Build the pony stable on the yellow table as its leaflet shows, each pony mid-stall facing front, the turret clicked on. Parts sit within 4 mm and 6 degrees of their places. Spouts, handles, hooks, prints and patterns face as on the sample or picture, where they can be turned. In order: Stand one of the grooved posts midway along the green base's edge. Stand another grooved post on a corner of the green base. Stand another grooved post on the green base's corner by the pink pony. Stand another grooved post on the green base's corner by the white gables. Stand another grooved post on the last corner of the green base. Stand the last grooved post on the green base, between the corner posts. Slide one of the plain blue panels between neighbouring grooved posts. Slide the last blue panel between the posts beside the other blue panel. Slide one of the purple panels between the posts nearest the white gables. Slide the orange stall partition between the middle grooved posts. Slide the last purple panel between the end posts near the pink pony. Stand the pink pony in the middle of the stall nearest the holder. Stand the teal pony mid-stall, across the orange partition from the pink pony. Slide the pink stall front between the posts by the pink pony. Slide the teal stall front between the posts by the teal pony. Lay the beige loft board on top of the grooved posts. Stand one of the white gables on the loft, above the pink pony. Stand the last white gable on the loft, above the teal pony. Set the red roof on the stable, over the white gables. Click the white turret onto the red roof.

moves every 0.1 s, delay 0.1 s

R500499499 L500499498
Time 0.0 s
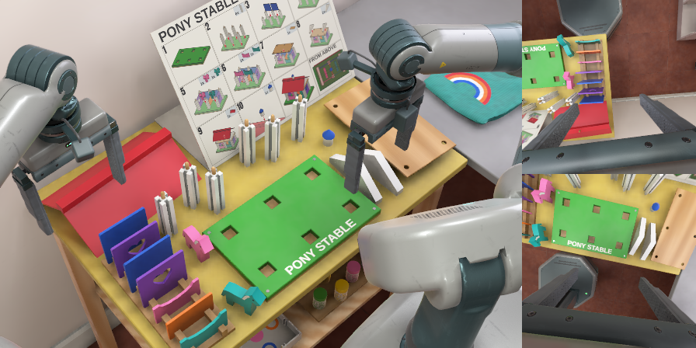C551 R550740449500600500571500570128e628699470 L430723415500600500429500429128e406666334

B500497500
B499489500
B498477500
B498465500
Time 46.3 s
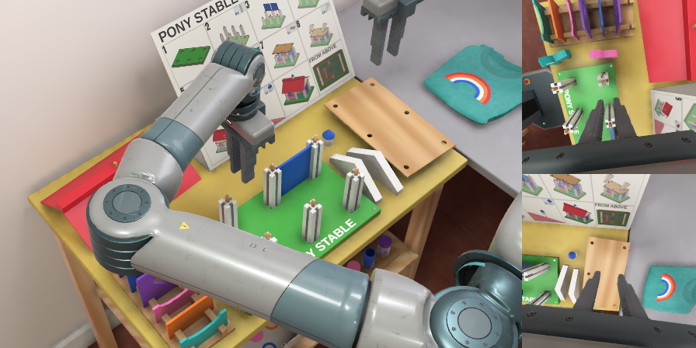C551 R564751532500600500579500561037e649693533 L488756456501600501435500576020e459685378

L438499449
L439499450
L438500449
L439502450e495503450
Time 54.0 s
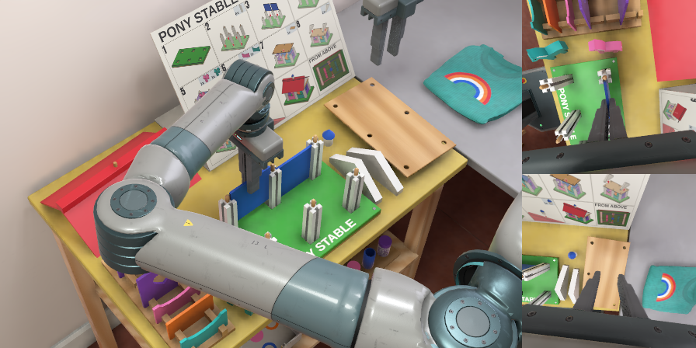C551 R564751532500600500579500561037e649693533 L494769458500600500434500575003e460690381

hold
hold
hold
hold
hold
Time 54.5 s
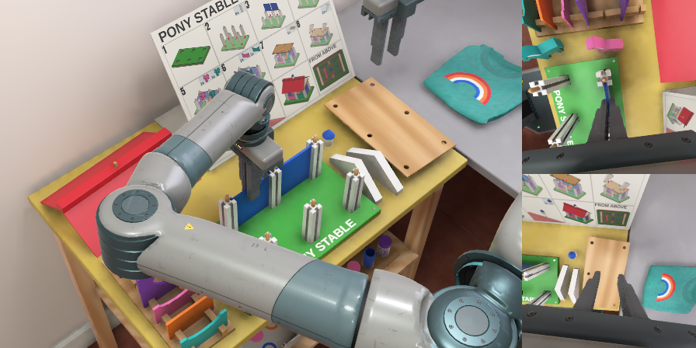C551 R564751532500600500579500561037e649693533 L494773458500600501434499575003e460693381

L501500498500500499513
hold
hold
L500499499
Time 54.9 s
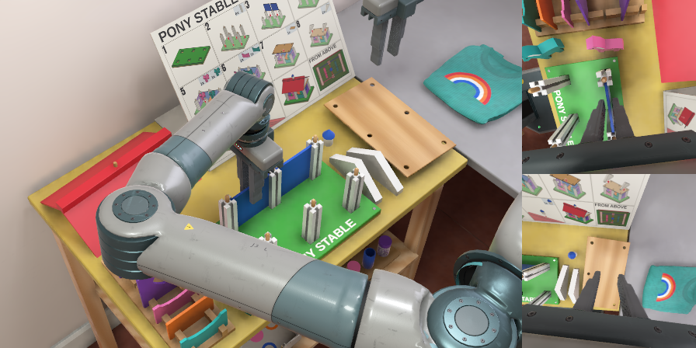C551 R564751532500600500579500561037e649693533 L495774458500600500434500575016e460693381

L500494499
L500486499
L498471497
L495454494
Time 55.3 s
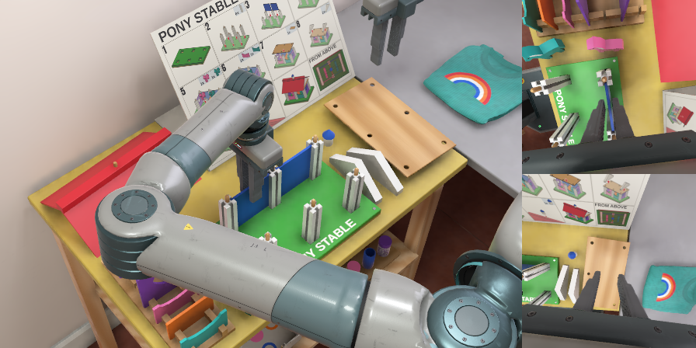C551 R564751532500600500579500561037e649693533 L495772458501600501434500575016e460693381

L486450484
L473458469500501500500e489477463
L460474456e486485449
L452487447
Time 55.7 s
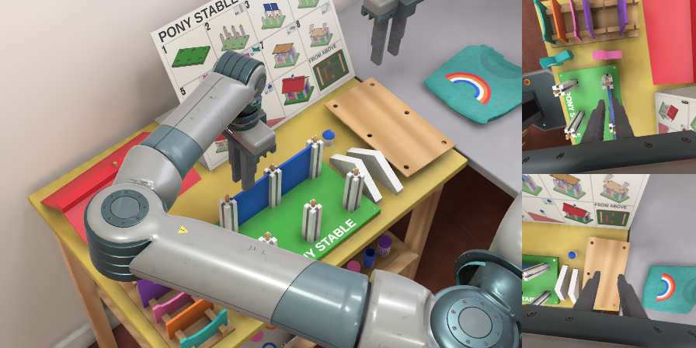C551 R564751532500600500579500561037e649693533 L490758453500600501434500575016e458686376

L449495443499501500504
L449498443
L449499443
L449500443e496502439
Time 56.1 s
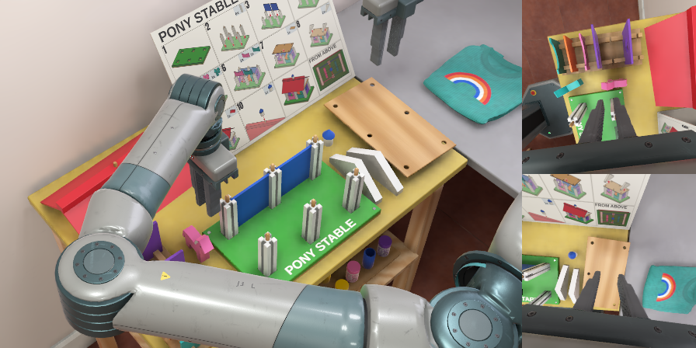C551 R564751532500600500579500561037e649693533 L474756437500600501435500576020e453684356

L451506445500501500500
L454516449
L464525460
L477530474
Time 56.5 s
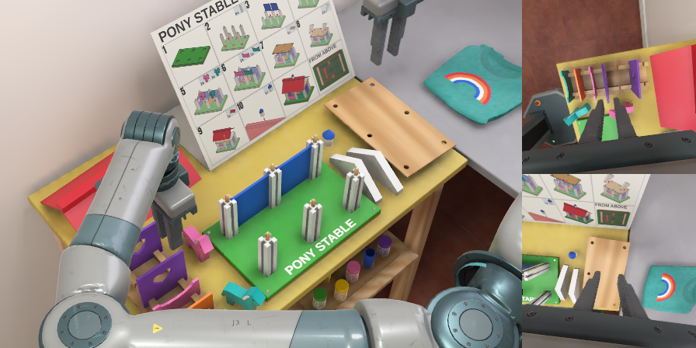C551 R564751532500600500579500561037e649693533 L459759420501600501436500577020e452686337

L489526487499500501500
hold
L500507499
hold
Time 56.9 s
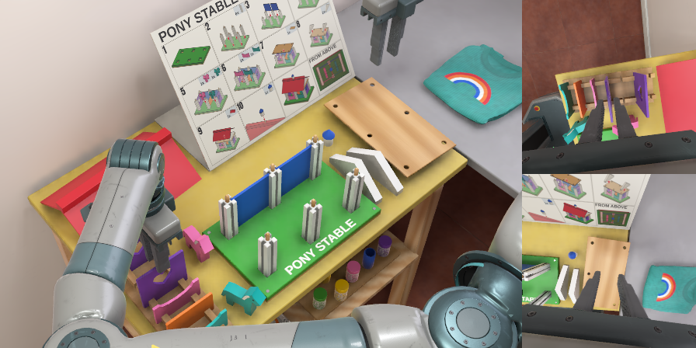C551 R564751532500600500579500561037e648693533 L454767416500600500436500577020e452690331

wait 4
L501499500
hold
hold
L502508500
L502516500
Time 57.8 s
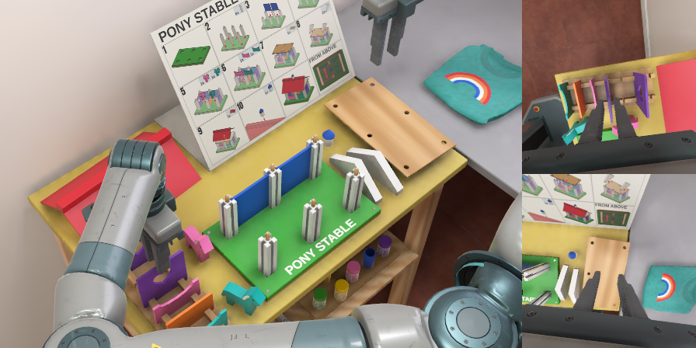C551 R564751532500600500579500561037e648693533 L454767416500600500436500577020e452691331

L502522500
L501522500501501500500
L501516500
hold
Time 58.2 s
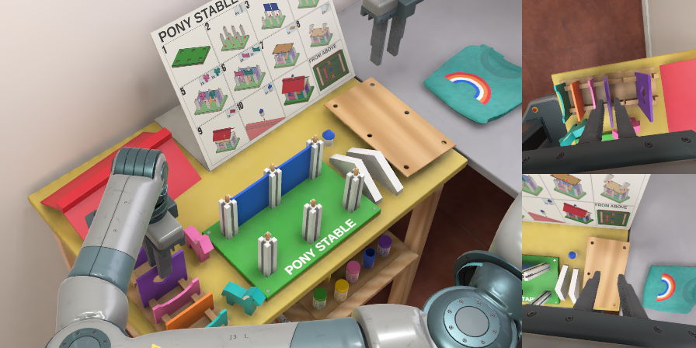C551 R564751532500600500579500561037e648693533 L455772416500600500436500577020e452693332

hold
L501500499500500501479
hold
hold
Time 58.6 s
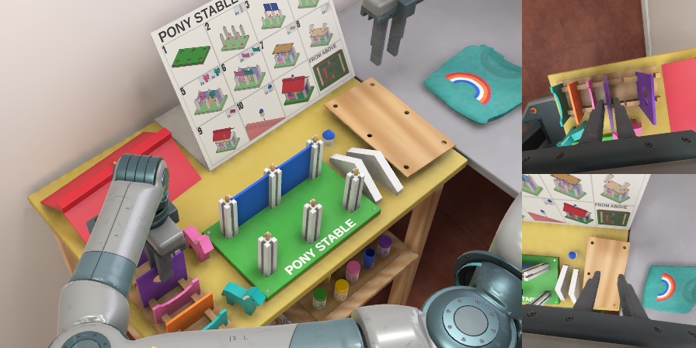C551 R564751532500600500579500561037e648693533 L455775416500600501436500577005e452694331

hold
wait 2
L500490499
Re498501501 L500478499e500488502
L500458500e500481500
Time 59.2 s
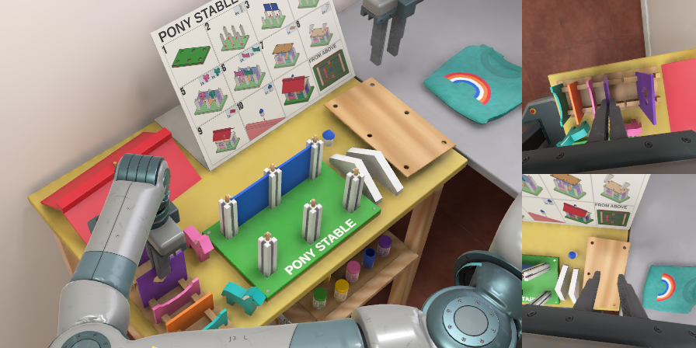C551 R564751532500600500579500561037e648693533 L455775416500600500436499577004e452694331

L501443500500501500500e501472501
L506434504500507500500
L513435507500514500500
L524442516499521500500
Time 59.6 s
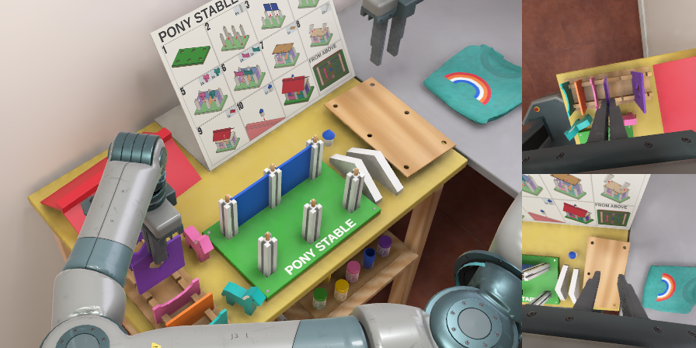C551 R564751532500600500579500561037e648693533 L455760416499600501437499578004e453687331

L535452524499525499500
Re499496500 L544463531499526500500
L549472535500527500500
L552480538500527500500
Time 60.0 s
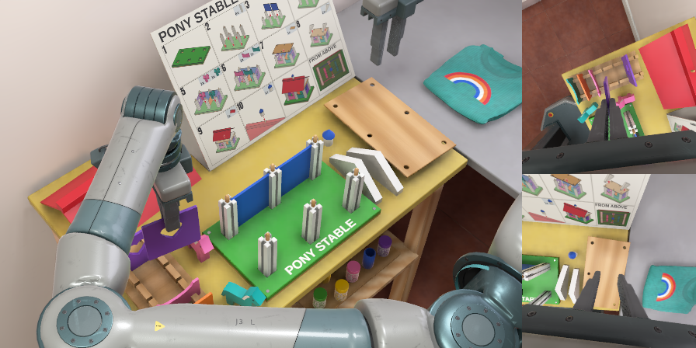C551 R564751532500600500579500561037e648693533 L463744423500600500458500591004e453680338

L554485539500527499500
L555489539500526499500
L555490539500526499500e510491557
L555491539501526500500
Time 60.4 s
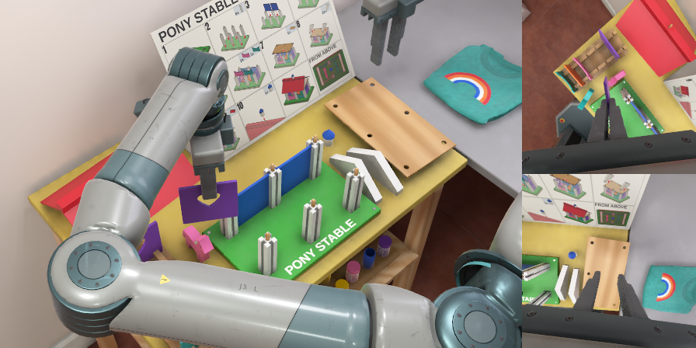C551 R564751532500600500579500561037e649692533 L480739435500600500485500599004e454676354

L555491539501527500500
L555491539501527500500
L555491539500527500500
L555491539500527500500e523493558
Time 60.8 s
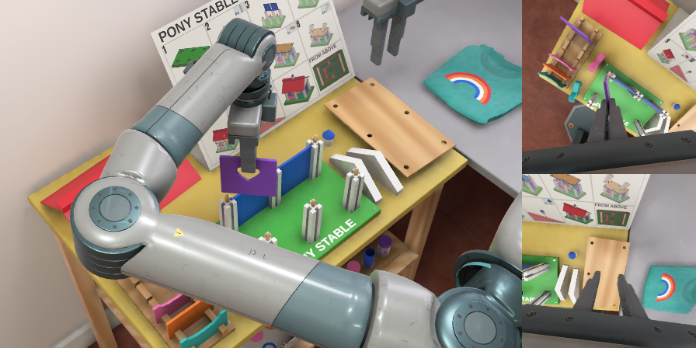C551 R564751532500600500579500561037e649692533 L496736447500600500514500599004e458673371

L555491539500527499500
L554491539501526499500
L555492539501526499500
L554494539501526500500
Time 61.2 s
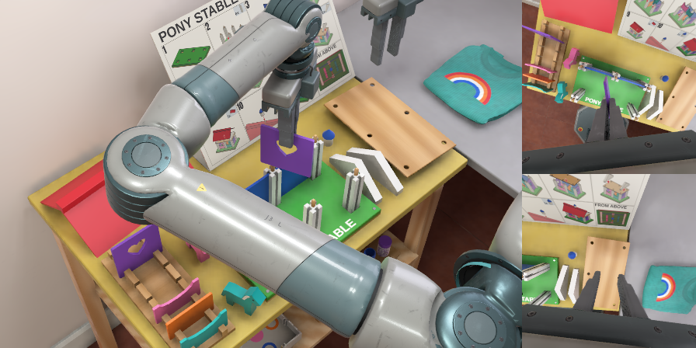C551 R564751532500600500579500561037e649692533 L513734459500600500541500591004e466671389

L553499538501527500500e535501553
L547512534501526500500e532508547
L539526527501523500500
L525534517500516500500
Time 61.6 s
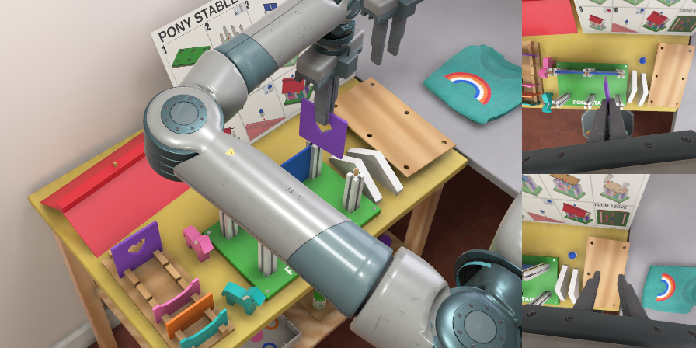C551 R564751532500600500579500561037e648692533 L530733472500600500565500576004e476671406

L513533508
L505523502
hold
hold
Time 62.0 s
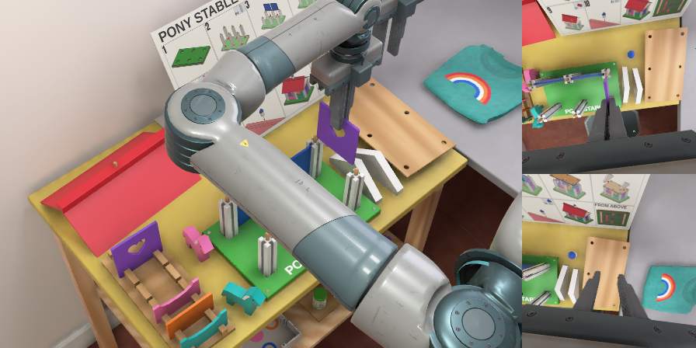C551 R564751532500600500579500561037e648692533 L536743476500600499575501566004e480677412

L500501499501500500500
L500500499
hold
hold
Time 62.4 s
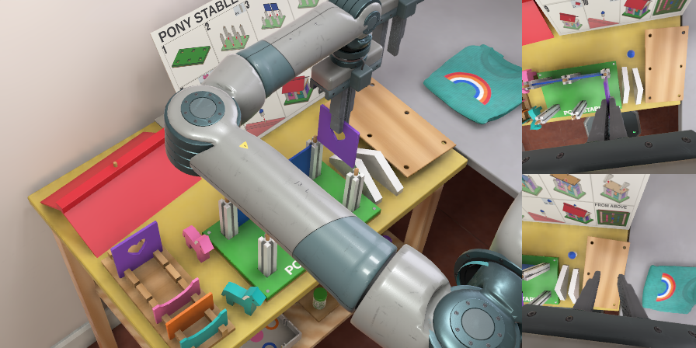C551 R564751532500600500579500561037e648692533 L536745476500600500575500566004e480678412

L500502498
L501505497
L501509497500499499500
L501514498
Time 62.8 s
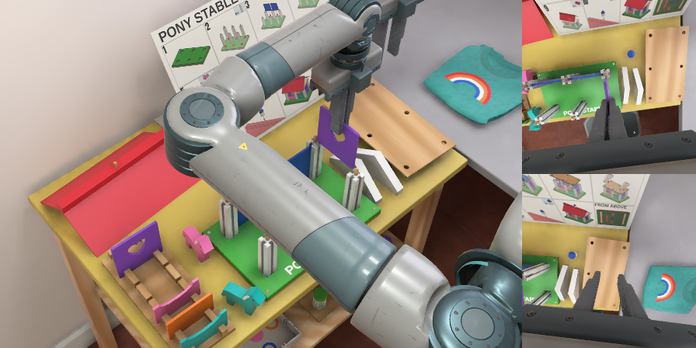C551 R564751532500600500579500561037e648692533 L536746476500600500575500566004e480678412

L500527498
L500541499500500500500
L500557499e499533502
Re498501501 L500564499
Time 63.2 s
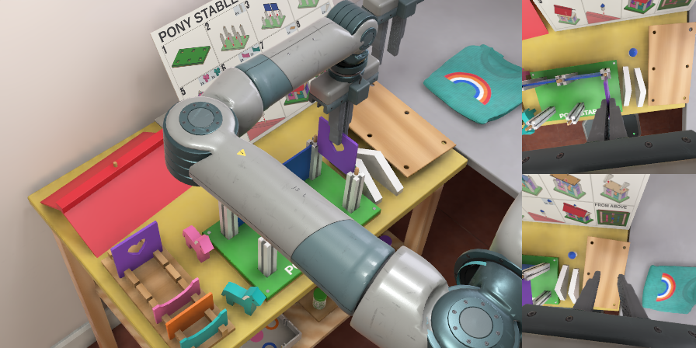C551 R564751532500600500579500561037e648692533 L536752476501600500575500567004e479683412

L500556499e501534502
Re499498501 L500541499e501526502
L500524498e500519500
L500511499
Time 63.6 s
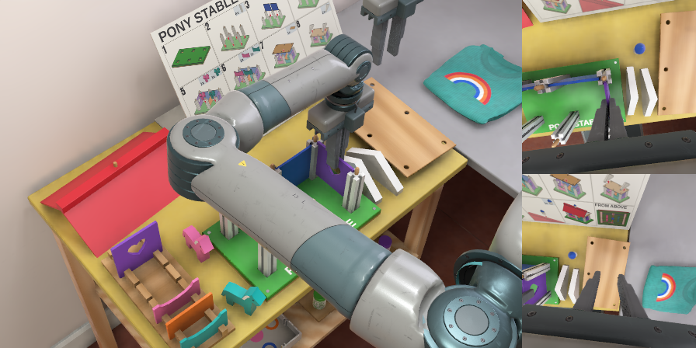C551 R564751532500600500579500561037e648693533 L536771476501600500575500566004e480693413

hold
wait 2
L500499499
hold
hold
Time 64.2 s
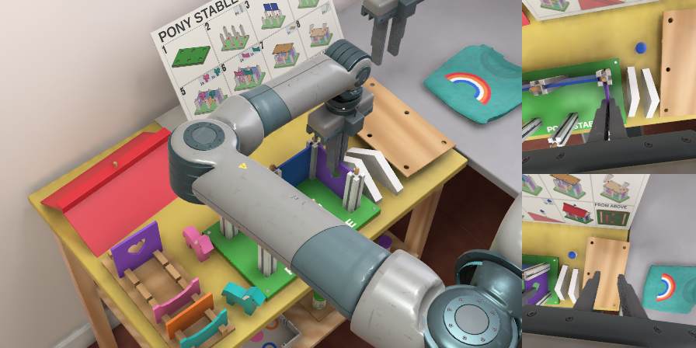C551 R564751532500600500579500561037e648692533 L536773476500600500575500566004e480695413

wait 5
L500499499500500500513
hold
hold
hold
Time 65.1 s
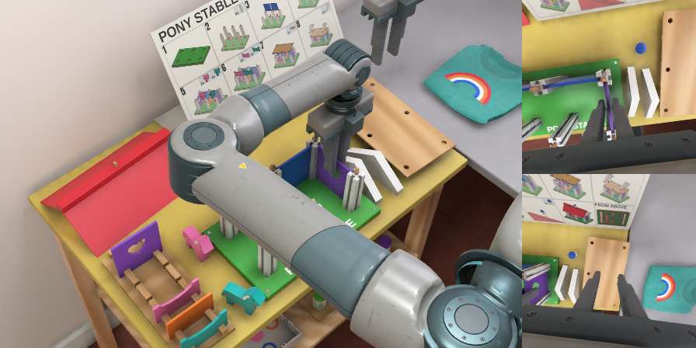C551 R564751532500600500579500561037e648692533 L536773476500600500575500566017e480695413

hold
L500494498
L501487498501500500500
L499472497501497500500
L496457494501491500500
